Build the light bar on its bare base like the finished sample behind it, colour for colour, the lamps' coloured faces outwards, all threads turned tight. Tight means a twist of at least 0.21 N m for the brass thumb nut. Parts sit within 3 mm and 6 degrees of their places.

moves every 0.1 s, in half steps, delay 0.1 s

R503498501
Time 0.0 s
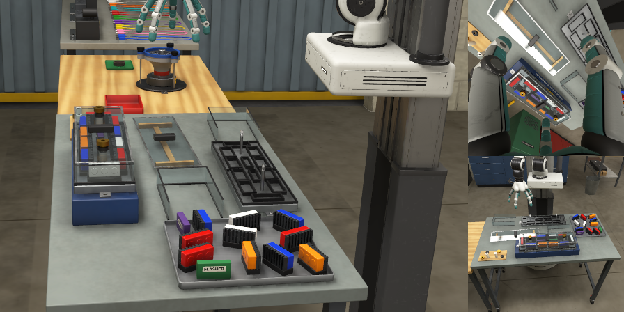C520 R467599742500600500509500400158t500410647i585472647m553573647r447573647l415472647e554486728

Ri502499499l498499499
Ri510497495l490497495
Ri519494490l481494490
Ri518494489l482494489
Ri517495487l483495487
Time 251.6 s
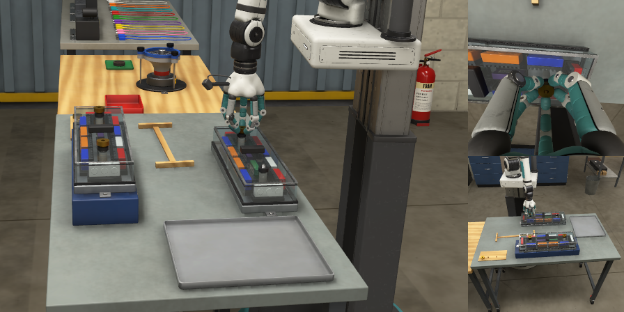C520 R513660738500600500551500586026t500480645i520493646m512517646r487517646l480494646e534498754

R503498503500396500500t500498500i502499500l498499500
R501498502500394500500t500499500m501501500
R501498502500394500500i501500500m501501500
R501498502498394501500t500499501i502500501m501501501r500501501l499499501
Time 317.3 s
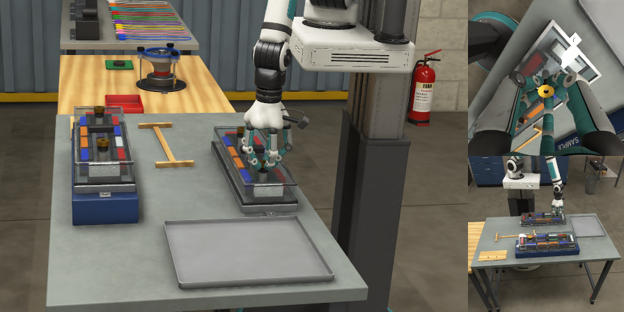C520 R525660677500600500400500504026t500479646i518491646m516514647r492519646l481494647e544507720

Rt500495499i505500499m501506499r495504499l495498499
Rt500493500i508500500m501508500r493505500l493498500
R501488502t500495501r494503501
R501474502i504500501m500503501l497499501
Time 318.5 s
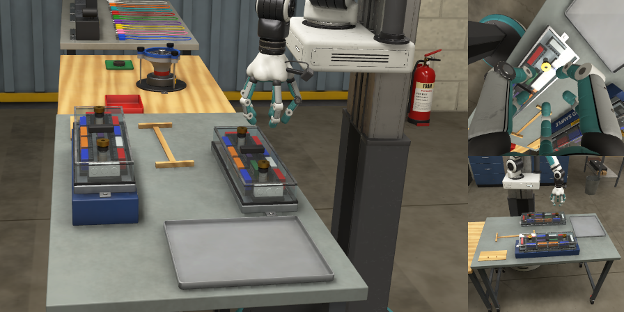C520 R525631677500600500400500504063t500460647i537488646m523532647r477532647l462488646e552492738

R501478502
hold
hold
hold
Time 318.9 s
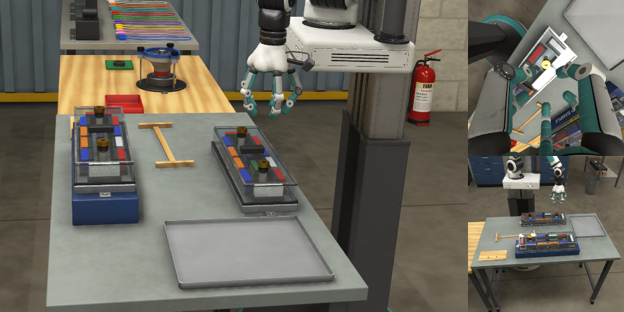C520 R525627677500600500400500504063t500460647i538488646m523532647r477532647l462488646e554490742

hold
hold
hold
hold
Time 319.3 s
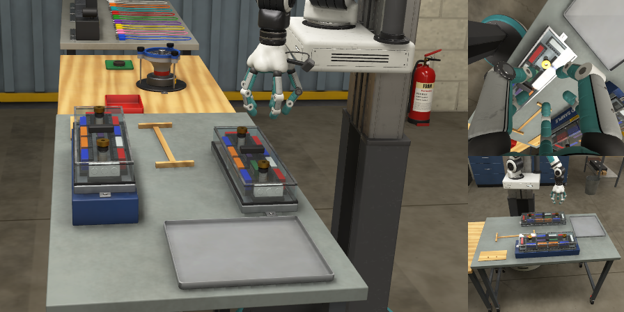C520 R525628677500600500400500504063t500460647i538488646m523532647r477532647l462488646e554490742

hold
hold
hold
hold
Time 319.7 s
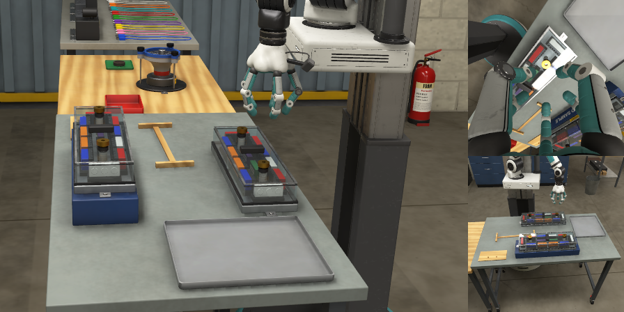C520 R525628677500600500400500504063t500460647i538488646m523532647r477532647l462488646e554490742

done
